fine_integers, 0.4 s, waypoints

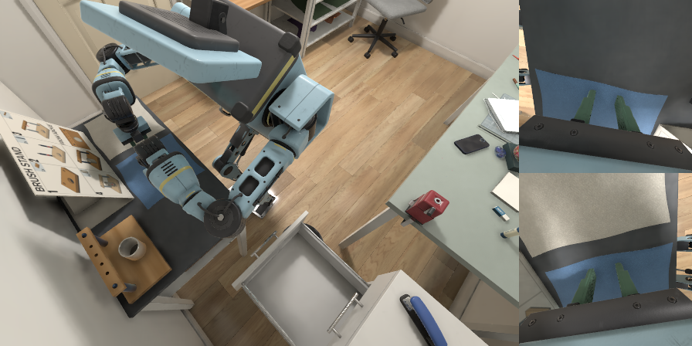R 395 -235 775, 1 0 -100, -100 9 -1, 36. L 413 -21 772, 0 0 -100, 100 -9 0, 36. Base. Camera 497 475 1567, -38 -32 -87, -69 72 3
39513,-23515,77462,-21103,23192,-108,3621,41252,-2136,77169,-23211,-21149,58,3576,0,0,0

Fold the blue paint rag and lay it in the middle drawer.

39415,-23504,74600,-21095,23176,-108,3621,41165,-2183,74233,-23303,-21047,58,3576,0,-15,-2
